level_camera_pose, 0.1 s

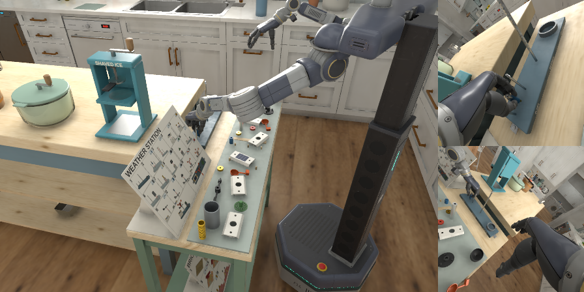R 198 587 1578, -17 98 -3, -97 -17 -20, 96, tips 15 -12 123, 21 106 124, 4 106 125, -13 107 122, -28 104 102. L -114 842 1227, -5 100 4, 57 6 -82, 6, tips 15 -36 124, 23 -57 125, 5 -57 125, -10 -43 56, -22 -42 51. Base. Camera 1705, -1 61 80, 100 2 0
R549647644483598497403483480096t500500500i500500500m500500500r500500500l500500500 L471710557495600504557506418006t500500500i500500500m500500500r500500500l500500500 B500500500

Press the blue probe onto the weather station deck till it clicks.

R549647645 L472709557496600504557506418000t503485495i498509496m500504498
